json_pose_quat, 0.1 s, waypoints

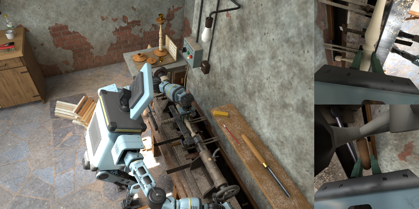R 533 -722 949, 70 3 -71, 71 2 71, 23. L 531 -42 1038, 1 0 -100, -100 2 -1, 27. Base. Camera -53 -1105 2450, 22 65 -72, 94 -33 -1
{"right": {"position": [0.533, -0.722, 0.949], "rotation": [0.263, 0.641, 0.666, 0.277], "gripper": 0.023}, "left": {"position": [0.531, -0.042, 1.038], "rotation": [0.004, -0.702, 0.713, -0.001], "gripper": 0.027}, "base": [0.000, 0.000, 0.000]}

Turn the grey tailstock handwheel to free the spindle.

{"right": {"position": [0.538, -0.723, 0.956], "rotation": [0.265, 0.644, 0.662, 0.277], "gripper": 0.020}, "left": {"position": [0.531, -0.041, 1.039], "rotation": [0.000, -0.702, 0.712, -0.004], "gripper": 0.000}}
